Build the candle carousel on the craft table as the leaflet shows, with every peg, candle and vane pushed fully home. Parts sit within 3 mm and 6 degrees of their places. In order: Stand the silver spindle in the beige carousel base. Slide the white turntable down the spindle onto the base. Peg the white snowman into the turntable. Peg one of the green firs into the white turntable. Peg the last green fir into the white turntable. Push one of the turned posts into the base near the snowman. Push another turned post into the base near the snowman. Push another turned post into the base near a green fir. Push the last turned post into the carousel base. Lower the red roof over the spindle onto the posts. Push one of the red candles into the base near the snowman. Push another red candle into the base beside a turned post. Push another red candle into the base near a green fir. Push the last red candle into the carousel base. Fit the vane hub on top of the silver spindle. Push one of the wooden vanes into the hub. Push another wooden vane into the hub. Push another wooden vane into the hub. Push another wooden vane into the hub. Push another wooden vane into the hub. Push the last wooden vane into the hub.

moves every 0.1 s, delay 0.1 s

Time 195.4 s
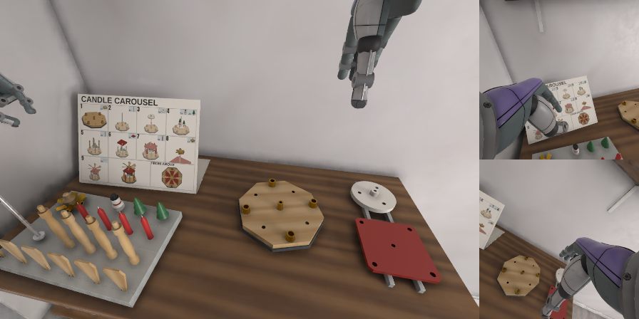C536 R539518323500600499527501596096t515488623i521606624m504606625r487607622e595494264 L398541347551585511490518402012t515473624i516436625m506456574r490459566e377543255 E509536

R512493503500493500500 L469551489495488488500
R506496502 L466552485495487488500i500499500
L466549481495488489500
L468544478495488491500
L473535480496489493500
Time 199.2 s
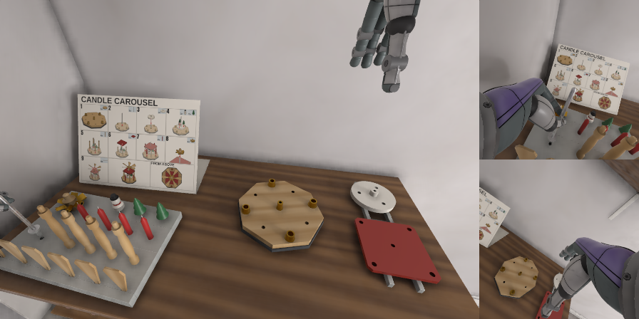C536 R544515325500600500517500599096t515488623i521606624m504606625r487607622e598495262 L374582334570568522528503404000t515464624i516445625m506456569r490460561e386574242 E509536

L527463515
L538462520m500500497r500499497
L546463522
L550467522499500499500m500500497r500499498
L553470522498500497500e493483513
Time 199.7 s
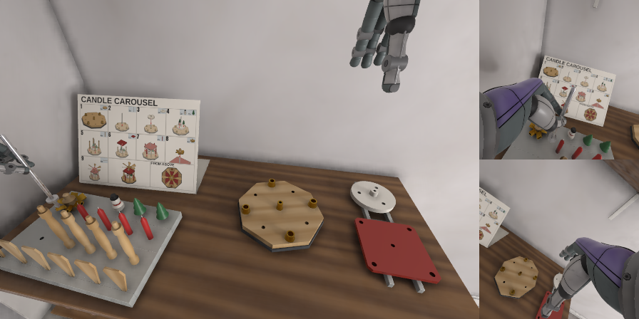C536 R544515325500600500517500599096t515488623i521606624m504606625r487607622e598495262 L392564343570568521528502404000t515463624i516445625m506456566r490459558e384570246 E509536

L554474521498499495500m500499497r500499499e493481514
L557477520498499495500
L558481518497499495500
L560483517497499495500
L561486517497499495500e503482527
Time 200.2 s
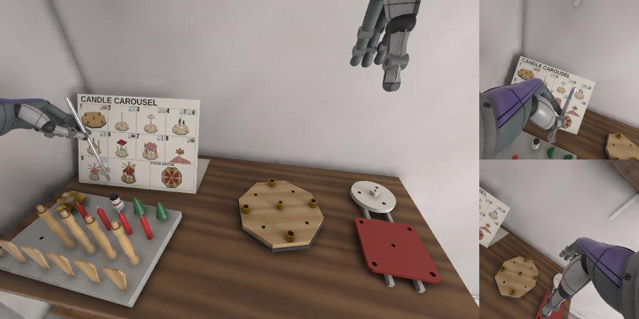C536 R544514325500600500517500599096t515488623i521606624m504606625r487607622e598495262 L426551353575564518529494404000t515463624i516445625m506455563r490458557e381555257 E509536

L562490516497499495500e512496534
L564493514498498496500e521508539
L564496512499498498500e528514541
L565499510499499499500
L566502508
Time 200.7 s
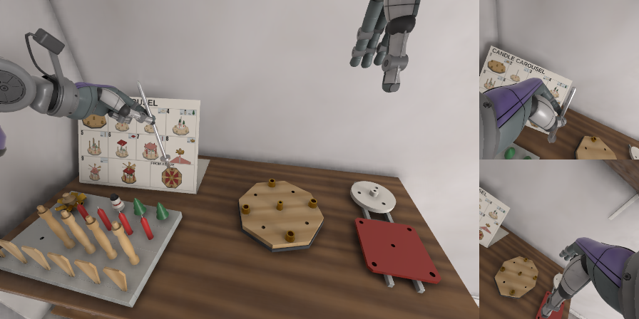C536 R544515325500600500517500599096t515488623i521606624m504606625r487607622e598495262 L456548359577561517530488405000t515463624i516445625m506455563r490458557e389557272 E509536

L565506506500499501500
L564509504501498502500
L565512501502499503500
L563515500502499503500
L562520498503499504500
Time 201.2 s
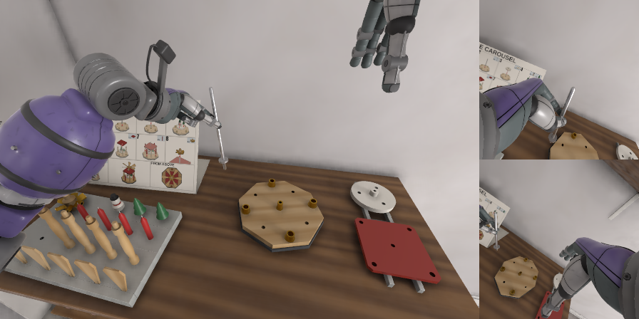C536 R544515325500600500517500599096t515488623i521606624m504606625r487607622e598495262 L495554361575564519532491406000t515463624i516445625m506455563r490458557e416565293 E509536

L560523496503499504500e542511515
L558527493503499505500e542511511
L554529492503499505500e541512507
L546530492502499504500e535513502
L536529493502499503500e527513498
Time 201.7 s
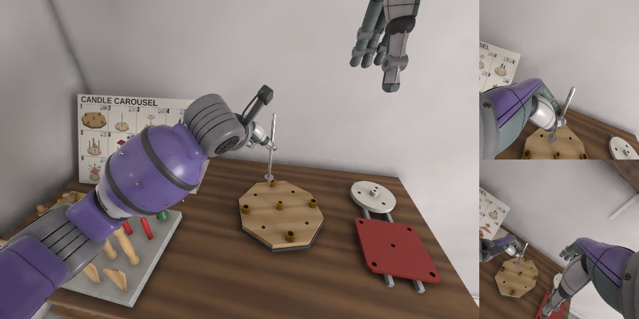C536 R544515325500600500517500599096t515488623i521606624m504606625r487607622e598495262 L522566358569568524534498406000t515463624i516445625m506455563r490458557e434570298 E509536

L520523495e515511496
L508517497e505508496
L502513499
L500508500
L500504500
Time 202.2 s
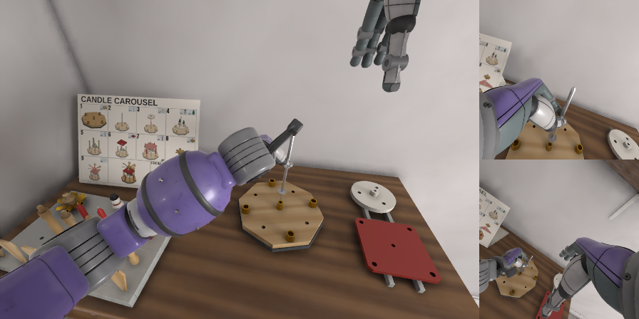C536 R544514325500600500517500599096t515488623i521606624m504606625r487607622e598495262 L530576356568569525535500406000t515463624i516445625m506455563r490458557e441575296 E509536

L500502500
hold
hold
hold
hold
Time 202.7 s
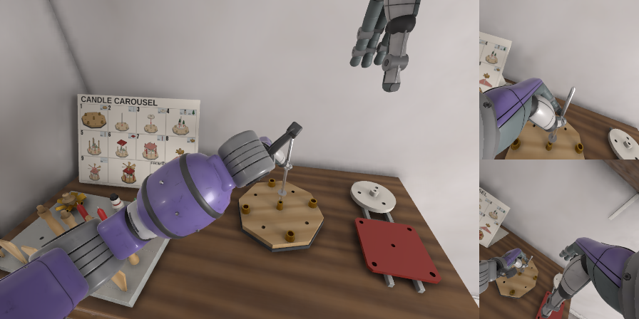C536 R544514325500600500517500599096t515488623i521606624m504606625r487607622e598495262 L530577356568569525535500406000t515463624i516445625m506455563r490458557e441576296 E509536

L500500499
L500502499
L500504499
L500505500
L500504500
L500503500
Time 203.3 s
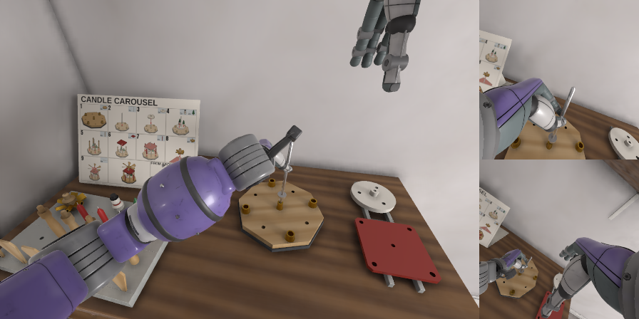C536 R544514325500600500517500599096t515488623i521606624m504606625r487607622e598495262 L530579356568569525535500406000t515463624i516445625m506455563r490458557e441577295 E509536

L500503500
L499504501
L499505501
L499505501
L499506500
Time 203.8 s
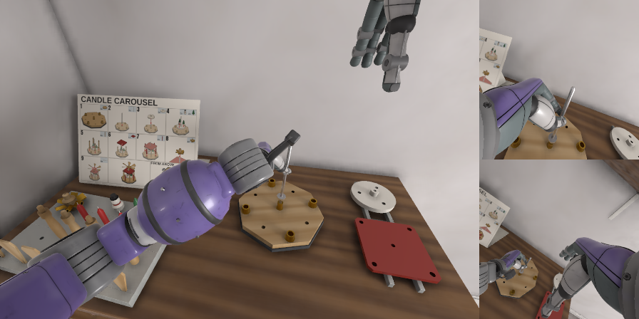C536 R544514325500600500517500599096t515488623i521606624m504606625r487607622e598495262 L529581356568569525535500406000t515463624i516445625m506455563r490458557e441577295 E509536

L499506500499500500500
L500506500
L500505500
L501505500
L500504500
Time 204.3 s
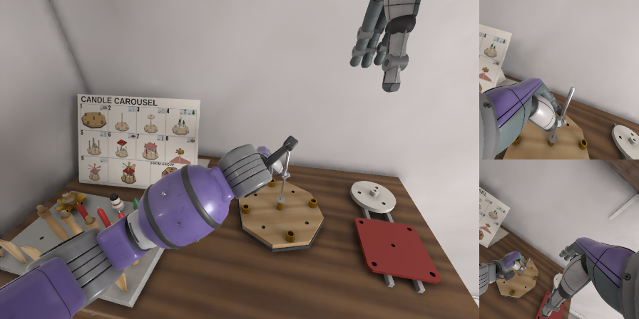C536 R544514325500600500517500599096t515488623i521606624m504606625r487607622e598495262 L529584356568569525535499406000t515463624i516445625m506455563r490458557e440579294 E509536

hold
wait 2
Lt501495499i501505499
L500501500500499500500t500499500i500501500
Lt500501500i500499500
Lt500501500i500498500
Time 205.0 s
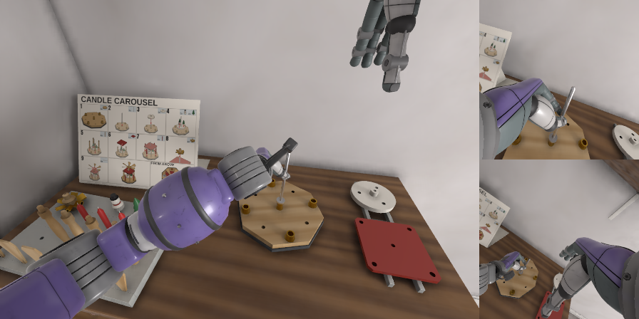C536 R544514325500600500517500599096t515488623i521606624m504606625r487607622e598495262 L529585356568569525536499407000t516464624i516445626m506455563r490458557e440579293 E509536

Lt500502500
Lt500503500i500497500
Lt500508500i499491500m500500502r500501503
Li499490500m500501507r500501505
Lm500501505r500502506
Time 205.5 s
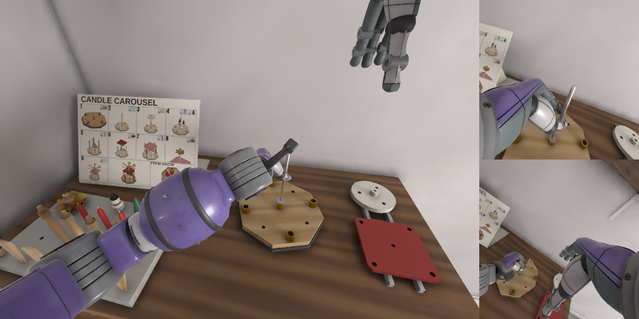C536 R544514325500600500517500599096t515488623i521606624m504606625r487607622e598495262 L529585356568569525536499407009t515470624i516438626m506455564r490458558e440579293 E509536

Lm500503505r500501505
Lm500501504r500501504
Lm500501504r500500503
hold
Rm500499500 Lm500499502
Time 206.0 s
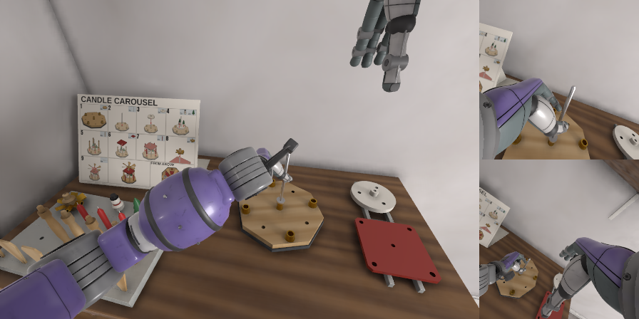C536 R544514325500600500517500599096t515488623i521606624m504606625r487607622e598495262 L529585356568569525536499407013t515474624i515433626m507458572r490460565e440579293 E509536

Ri498500500m500488501r500494501
Ri496500500m500457488r500467498
Ri495500500m501442464r502439474 Lm500499501
Rm502457455r502446453
Ri498500500m502482466r505472451
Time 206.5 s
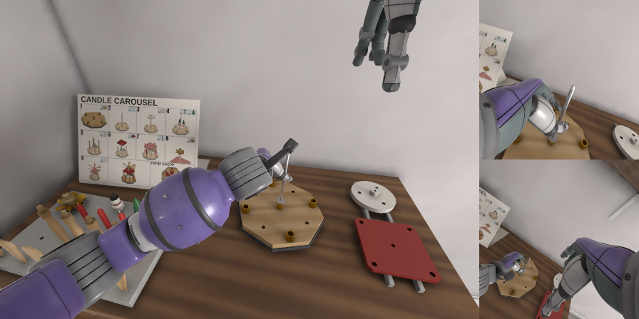C536 R544514325500600500517500599076t515488623i517605624m505552601r486555607e598495262 L529585356568569525536499407014t515474624i515433626m507457574r490460566e440579293 E509536

Rm501496486r502493474
Rm500498493r500498492
Rm500499496r500500495
R502504500501501500500t500505501i500495501m500500497 L499497500
R505513499502504499500t500510502i500490502 L497491499
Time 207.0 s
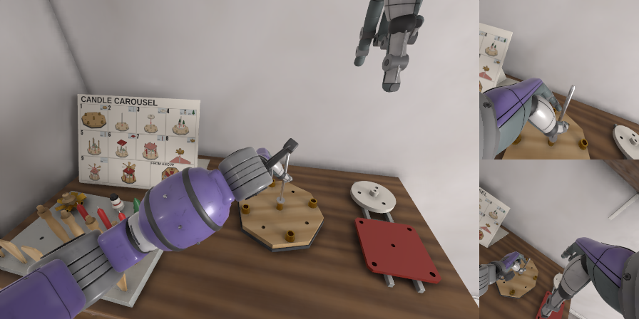C536 R544515325500600500517500598071t515488623i515605624m506543575r490540568e598495262 L529585356568569525536499407014t515474624i515433626m507456574r490460566e440579293 E509536

R510524499504508497500t500512501i500488501 L494485498e494493504
R516536501507513495500t500513500i500487500 L491479497e492490505
R522544504510517494500t500510500i500489500 L483478497e486490504
R526549507512520493500t500511500i500488500 L471481500e476492500
R529550510514522493500t500512500i500488500 L460486504e466493495
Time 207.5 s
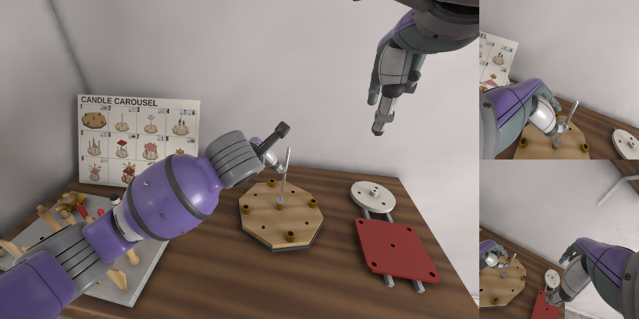C536 R553532326509599511538486591044t515506625i515586625m506543575r490540566e603501260 L523576355568569525536499407014t515474624i515433626m507456574r490460566e437576295 E509536

R530548513515521495500t500511500i500489500 L451494507e459493489
R533549516515518497500t500509500i500495500 L446501509e454494483
R534545518514515500500t500500499i500497500 L447507510e456494479
R536544519514512503500t501514497i502483496m500500498r500500498 L450509510e460493479
R537543521513507506500t500502500i500498500m500500499r499500500 L456509509e466492480
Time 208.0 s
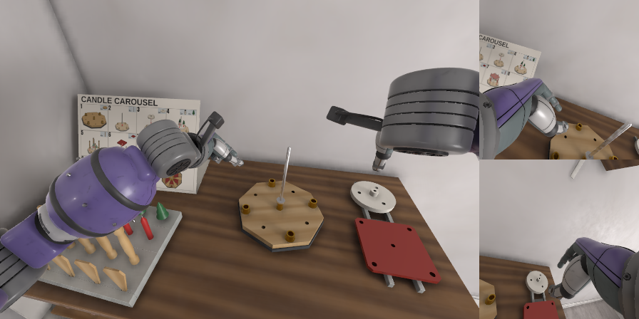C536 R571557335522592531564462567025t515518624i516573625m506543574r490540566e607514262 L496575359568569525536499407014t515474624i515433626m507456574r490460566e415572289 E509536

R539542524511503509500t500510499i500491498r500500499 L465508507
R540540526509500513500t499496501i498508501m500500501r500500501 L476506505
R540539527506497516500i499506501 L486505503
R541538529504493519500
R542537531502491522500
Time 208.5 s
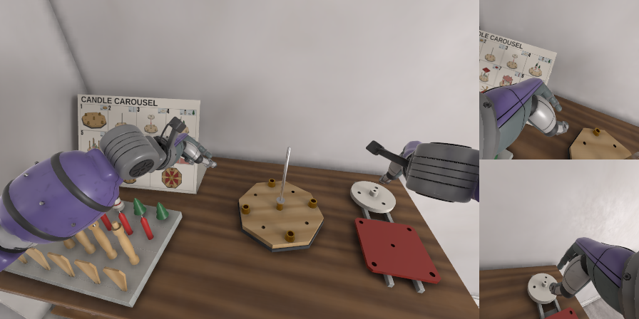C536 R591579348502589545574468560020t515522624i515572625m506543574r490540566e615528253 L482578363568569525536499407014t515474624i515433626m507456574r490460566e403569281 E509536

R542538533500490523500
R535533530500490520500
R525525524500492515500e492503515
R518520520499494512500e489502519
R513516517500496509500e488504520
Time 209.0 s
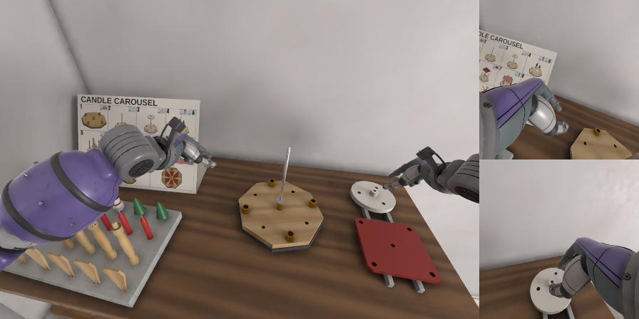C536 R607597362465584541569494572022t515521624i515573625m506543574r490540566e615534253 L482578363567569525536499407014t515474624i515433626m507456574r490460566e403569281 E509536

R508516513500497506500e490512514
R503513509500498504500e492512510
R500512505
R499507503
hold
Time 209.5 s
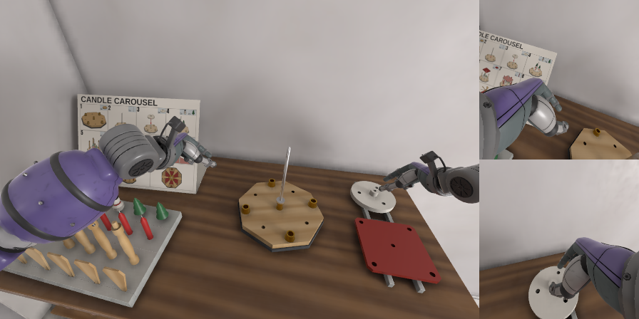C536 R609605367456581539567500575022t515521624i515573625m506543574r490540566e610539260 L482578363568569525536499407014t515474624i515433626m507456574r490460566e403569281 E509536

hold
hold
hold
hold
R499508501
R499516501500501500500
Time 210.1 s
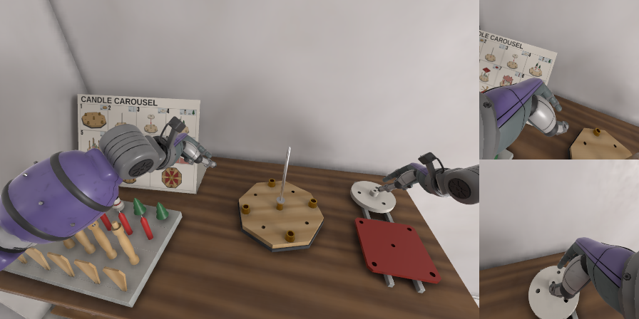C536 R609605367456581539567500574022t515521624i515573625m506543574r490540566e610539261 L482578363568569525536499407014t515474624i515433626m507456574r490460566e403569281 E509536

R498518502
R497515503
R497513503
R498510502t500503500i500497500
R499507501t500505500i500495500
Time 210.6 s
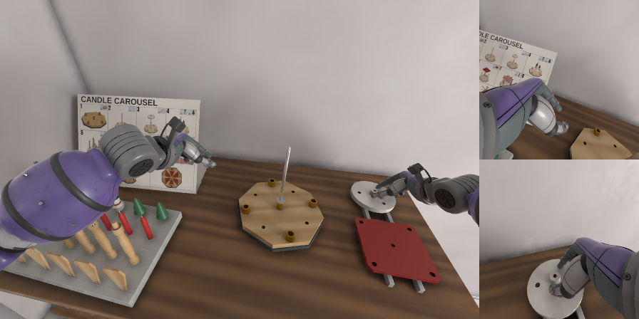C536 R608614368456581539567500574022t515521624i515573625m506543574r490540566e607543263 L482578363568569525536499407014t515474624i515433626m507456574r490460566e403569281 E509536

R499503501i500495500
R500501501500500499500t500504500i500495500
Rt500504500i500495500
Ri500494500
Rt499504500i500494500
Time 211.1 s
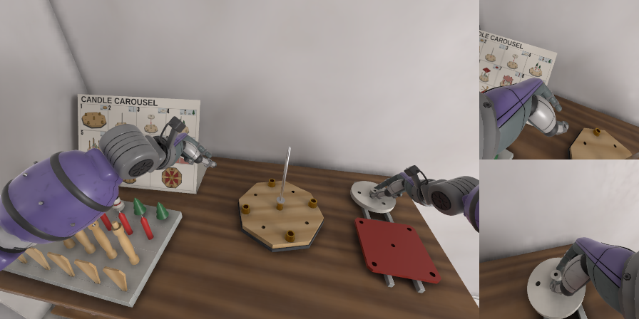C536 R607615369457581539567500574011t516527624i515564626m506543574r490540566e606544264 L482578363568569525536499407014t515474624i515433626m507456574r490460566e403569281 E509536

Rt499504500i500494500
Rt499502500i500494500
Rt500504499i501495498
Rt501511497i502489496m500500498r500500498
R500500500t501517495i503484494m500500497r500500497
R500493500t500515496i502486495m500500497r500500497
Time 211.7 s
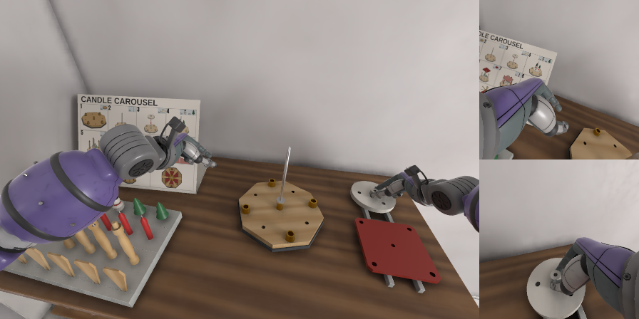C536 R607615369457581540567500574008t516529625i516560626m506544574r490540565e606544264 L482578363568569525536499407014t515474624i515433626m507456574r490460566e403569281 E509536

R500484500t500509498i501491497m500500497r500500497
R497472500501501500500t501507498i501493498m500500497r500500497
R493464498500502500500m500500497r500500497
R485454497500503500500t501510497i501491497m500500497r500500497
R477450495500503501500t501511497i502489496m500500497r500501497
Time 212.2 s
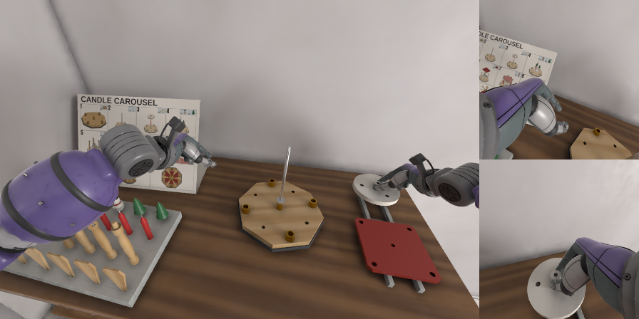C536 R606605368458581540569500573008t515529624i516560626m506544569r490540560e609538261 L482578363568569525536499407014t515474624i515433626m507456574r490460566e403569281 E509536

R469450494500504501500t501513497i502488496m500500497e507475491
R463451493500505500500t501515496i502486495m500500497r500501498e503476496
R459456492499506500500t501516495i502485494m500500497r500501499e500482499
R455458492499506500500t502517495i503484494m500501498r500501499e496482504
R453462491500505500500r500501499
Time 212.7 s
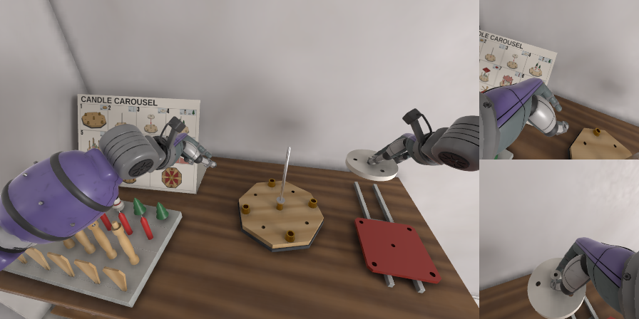C536 R590579365461581544575499566007t515529624i516559625m506544564r490542557e613527257 L482578363568569525536499407014t515474624i515433626m507456574r490460566e403569281 E509536

R450463491500506500500m500501499
R450467491499506500500
R448469491499505500500
R446472490499505501500e476478522
R445475490499505500500
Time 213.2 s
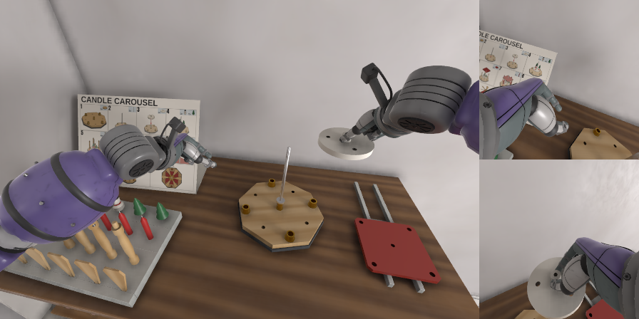C536 R561558361467581549582499557008t516530624i517559625m506545563r490543556e604515266 L482578363568569525536499407014t515474624i515433626m507456574r490460566e403569281 E509536

R443478489499505500500
R445485489499504500500
R454496491500503500500
R466506494500502500500
R481511497 L500500500
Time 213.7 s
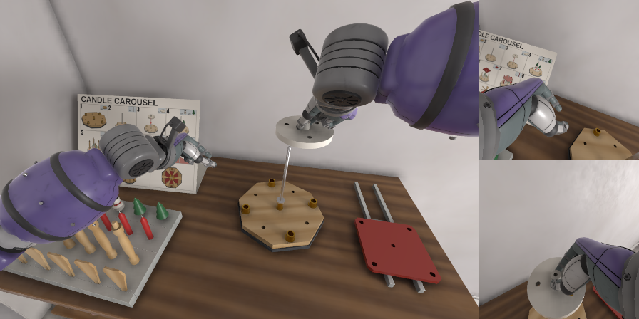C536 R535551356471581551587500550008t516530624i517559625m506545563r490543556e588509278 L482578363568569525536499407014t515474624i515433626m507456574r490460566e403569281 E509536

R494511499
R500511500
R500508500
R500504500
hold
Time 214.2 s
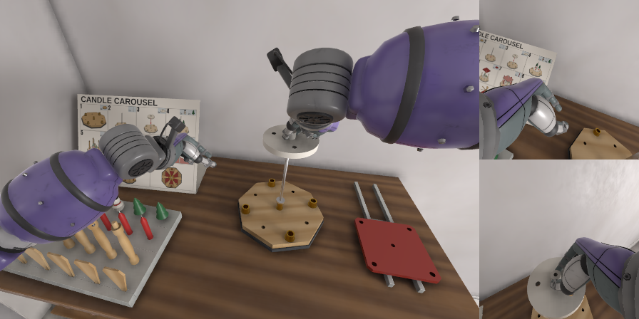C536 R531556356471581551587500550008t516530624i517559625m506545563r490543556e587511280 L482578363568569525536499407014t515474624i515433626m507456574r490460566e403569281 E509536

hold
Rt503517494
R500500500500501500500
hold
hold
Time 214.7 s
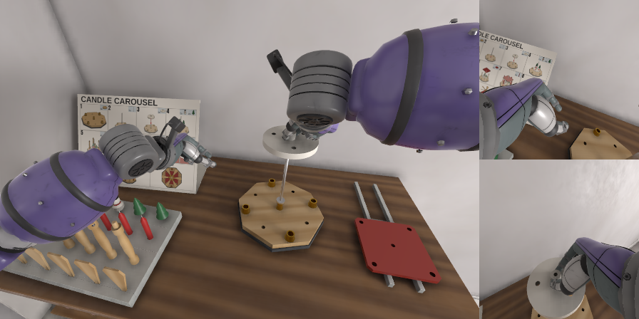C536 R531556356471581551587500549008t516530624i517560625m506545563r490543556e587512280 L482578363568569525536499407014t515474624i515433626m507456574r490460566e403569281 E509536

hold
hold
R501501500
R501503500
R501504500
R500504500
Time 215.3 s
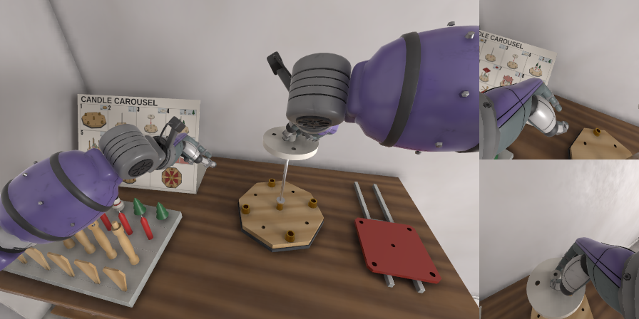C536 R532557356471581551587500549008t517530624i517560625m506545563r490543556e587512280 L482578363568569525536499407014t515474624i515433626m507456574r490460566e403569281 E509536

R500504499
R500504499
R500503500
R500503500
R500504500500499500500
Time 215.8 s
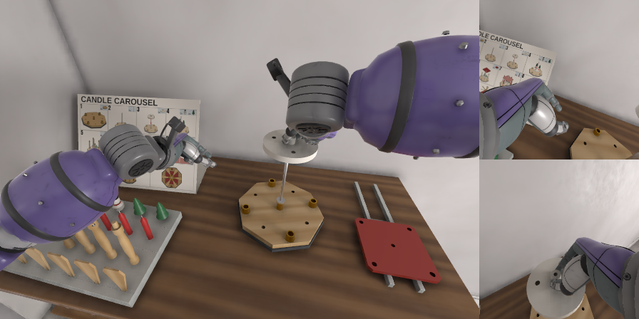C536 R532559356471581551587500549008t517530624i517560625m506545563r490543556e587513280 L482578363568569525536499407014t515474624i515433626m507456574r490460566e403569281 E509536

R500505500
R500505500499499500500
R500504500
R500502500
hold
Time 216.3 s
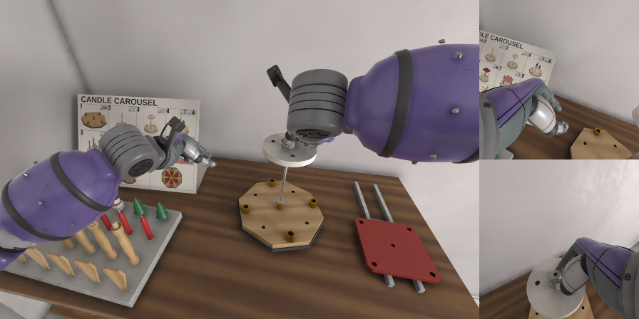C536 R532562356471581550587500550008t517530624i517560625m506545563r490543556e587514280 L482578363568569525536499407014t515474624i515433626m507456574r490460566e403569281 E509536

hold
R500509500
R500518500
R500526500
R500528500e499512503
R500532499500499500500e499514503
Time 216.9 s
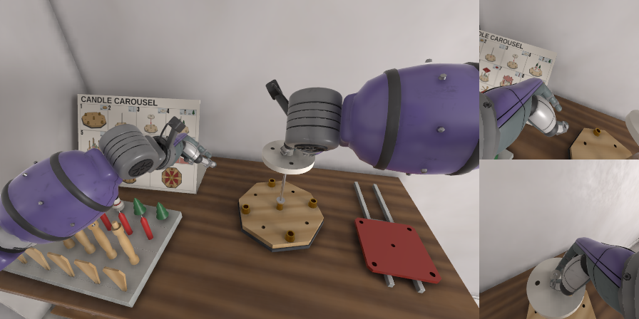C536 R532568356471581550587500550008t517530624i517560625m506545563r490543556e587518281 L482578363568569525536499407014t515474624i515433626m507456574r490460566e403569281 E509536

R500531500e499515503
R500532500e499518503
R500530500501500500500e497516503
R500531500
R500531500
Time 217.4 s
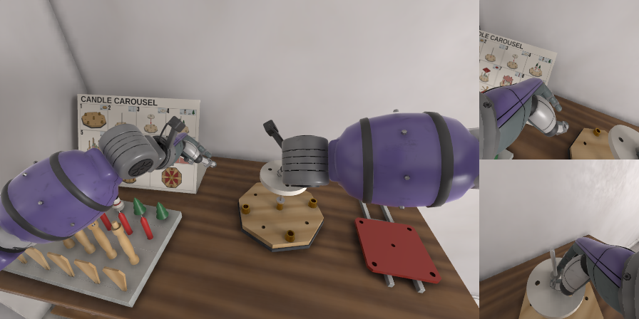C536 R532585356470581550586500551008t517530624i517560625m506545563r490543556e586526283 L482578363568569525536499407014t515474624i515433626m507456574r490460566e403569281 E509536

R500530499500499500500
R500527499
R500521500
R500515500
R501509500
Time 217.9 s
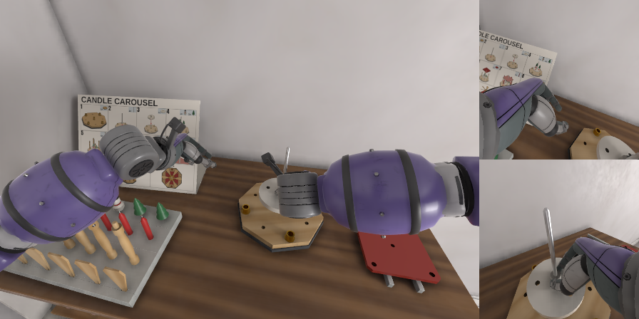C536 R531600356470581550586500552008t517530624i517560625m506545563r490543556e584535284 L482579363568569525536499407014t515474624i515433626m507456574r490460566e403569281 E509536

R501507500
R500504500
hold
hold
hold
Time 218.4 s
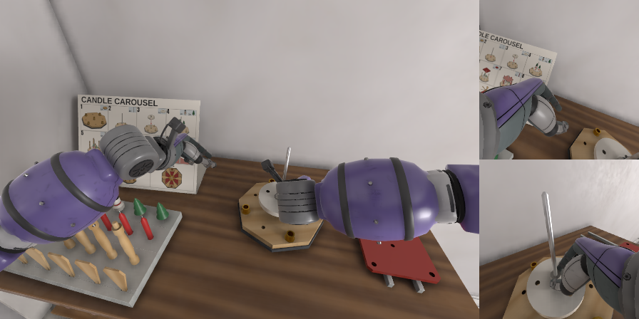C536 R532603356470581550586500552008t517530624i517560625m506545563r490543556e584537284 L482579363568569525536499407014t515474624i515433626m507456574r490460566e403569281 E509536

Rt501508498i501492497
R500501500500499500500t499500500i500499500
Rt500499500i500501500
Rt500499500i500502500
Rt500498500i500502500
Rt500497500i500503500
Rt499491500i499512500m500499504r500499504
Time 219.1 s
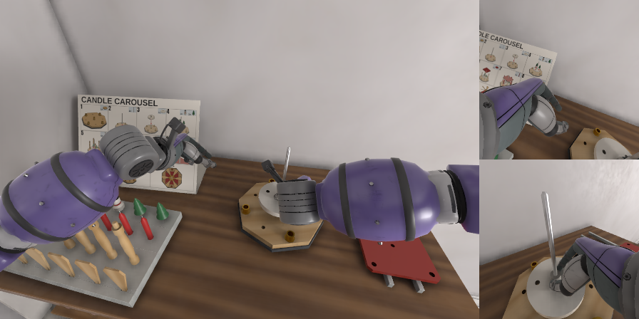C536 R532603356470581550585500552011t517528624i517562625m506545563r490543556e584537284 L482579363568569525536499407014t515474624i515433626m507456574r490460566e403569281 E509536

Rt498489500i498514500m500498507r500498506
Rt497489500i498513500m500498507r500498507
Rt497492500i498509499m500500506r500499505
Rm500500505r500500504
Rt499503500i500500501r500500503
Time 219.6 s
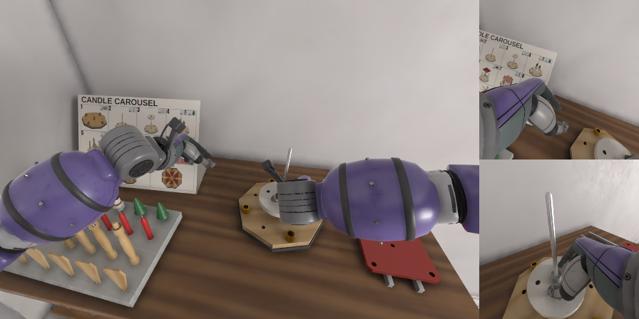C536 R532603356470581550585500552029t516516624i515576624m506543571r490540564e584537284 L482579363568569525536499407014t515474624i515433626m507456574r490460566e403569281 E509536

Rt500512499i501491500m499500500r499500500
R501497499t500519497i502484498m500500497r500500497 L495500500500501501500t500504500i500496500
R502490497t500518497i502483497 L486500499500502504500t500505500
R504480495t499495501i499504501m500500502r500500502 L473501498499504509500
R508474493t499488503i498510502m500500502r500500503 L460501497499507516500
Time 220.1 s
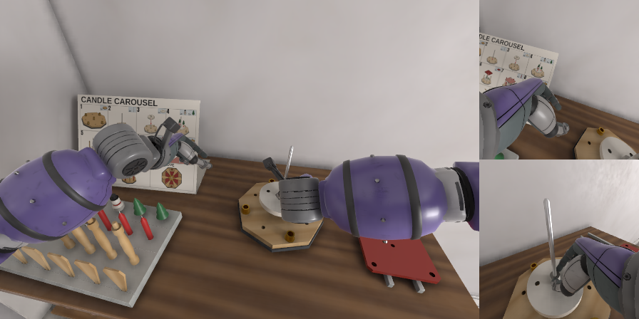C536 R532601355469581550585500552005t516533622i517562623m506543571r490540563e585536284 L478579362565572524534500406020t515477624i515429626m507456574r490460566e401568280 E509536

R512475493m500500502 L458501497499509518500
R508487496t500496501i500503501m500500501 L477501498499505511500
hold
Ri500499500
hold
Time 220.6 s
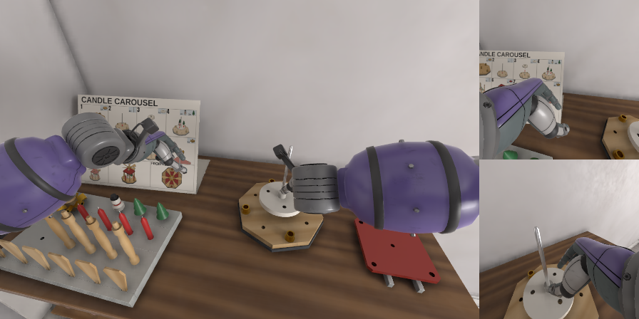C536 R536593352469581550585500552022t515521625i515573626m506543574r490540566e590531281 L465580361552584518525505403021t515478624i515429626m507456574r490460566e393560277 E509536

hold
R506499499 L494500499500501502500
R516498497 L485501499500502505500
R530496495 L472502498499505512500
R542494494 L461504497498509519500
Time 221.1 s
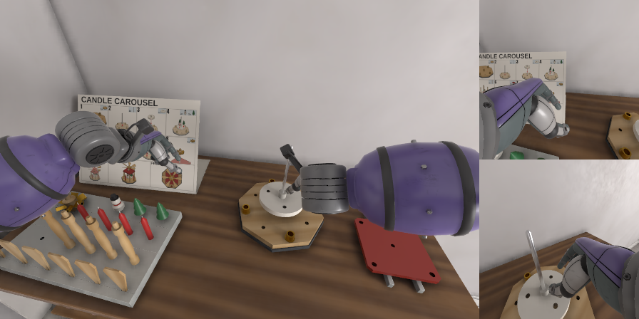C536 R540592351470581550585500552022t515521625i515573626m506543574r490540566e593530279 L460580361548586517523506403021t515478624i515429626m507456574r490460566e392559276 E509536

R552492492 L454505496498512525500
R558492491e536492461 L451508496498515531500
R560491490e534493457 L451511496497516534500
R560491491e530495457 L451515496497516534500
R562492491e527497455 L454521496498514531500
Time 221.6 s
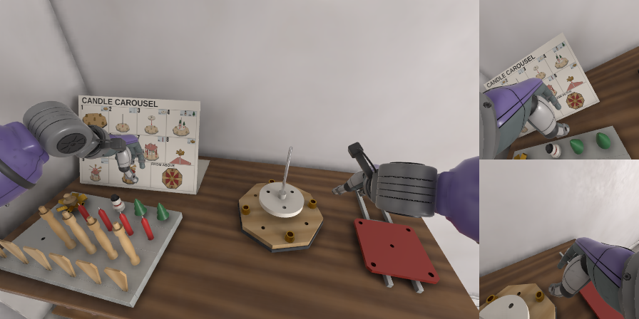C536 R569588347470581550585500552022t515521625i515573626m506543574r490540566e610528261 L433586359501600508494508400021t515478624i515429626m507456574r490460566e386550272 E509536

R561491490e523499455 L461525497498512526500
R555490491e516499462 L474523499499508517500
R551494492 L485524499499504510500
R540494495 L493516500500502505500
R528497496 L498512500500501502500
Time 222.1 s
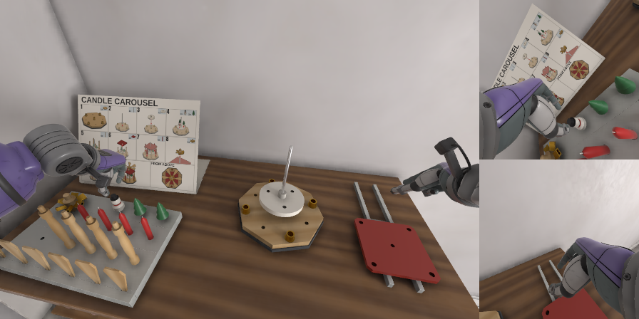C536 R601583341469581550585500553022t515521625i515573626m506543574r490540566e621527236 L417598358467594508476500403021t515478624i515429626m507456574r490460566e384549269 E509536

R515497498 L499506501
R506499499
hold
L500500500
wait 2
L498508500
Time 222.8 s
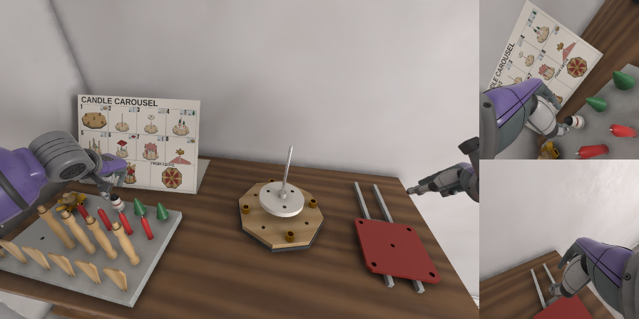C536 R605583341470581550585500552022t515521625i515573626m506543574r490540566e622527234 L416599359467594508476500403021t515478624i515429626m507456574r490460566e384550269 E509536

L496516500
L496519500
L497517500
L498514500
L498511500t500496500i500504500
